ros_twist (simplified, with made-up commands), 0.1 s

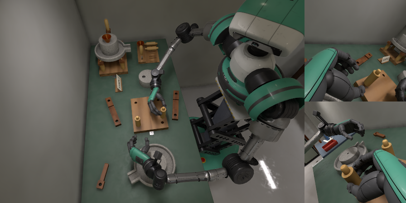R 405 -5 125, -44 81 -38, 86 51 8, 23, tips 16 30 123, 22 68 125, 4 68 125, -12 63 121, -28 65 109. L 546 147 156, -25 -86 -44, -95 29 -4, 36, tips 15 -21 125, 21 -72 125, 4 -72 125, -12 -73 122, -28 -75 110. Base. Camera 548 490 976, -10 -55 -83, -98 17 0

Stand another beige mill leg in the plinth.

right_twist: {linear: {x: 0.000, y: 0.033, z: -0.063}, angular: {x: 0.09, y: 0.05, z: -0.07}}
right_gripper: {position: 0.008}
right_thumb: {thumb_x: 0.000, thumb_y: 0.000, thumb_z: 0.000}
right_index: {index_x: 0.000, index_y: 0.000, index_z: 0.000}
right_middle: {middle_x: 0.000, middle_y: 0.000, middle_z: 0.000}
right_ring: {ring_x: 0.000, ring_y: 0.000, ring_z: 0.000}
right_little: {little_x: 0.000, little_y: 0.000, little_z: 0.000}
left_twist: {linear: {x: 0.000, y: 0.000, z: 0.000}, angular: {x: 0.00, y: 0.00, z: 0.00}}
left_gripper: {position: 0.036}
left_thumb: {thumb_x: 0.000, thumb_y: 0.000, thumb_z: 0.000}
left_index: {index_x: 0.000, index_y: 0.000, index_z: 0.000}
left_middle: {middle_x: 0.000, middle_y: 0.000, middle_z: 0.000}
left_ring: {ring_x: 0.000, ring_y: 0.000, ring_z: 0.000}
left_little: {little_x: 0.000, little_y: 0.000, little_z: 0.000}
cmd_vel: {linear: {x: 0.000, y: 0.000}, angular: {z: 0.00}}
